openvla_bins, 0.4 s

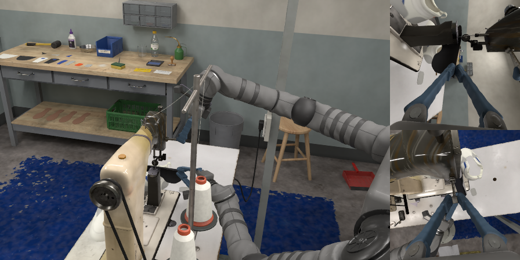R -46 26 1363, -41 78 48, 20 -43 88, 15. L -53 160 1441, -61 -28 74, 14 -96 -25, 1. Camera 1713, 4 -89 -45

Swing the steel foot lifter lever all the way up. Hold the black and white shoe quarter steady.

128 133 131 127 128 128 83 128 128 128 128 128 128 1
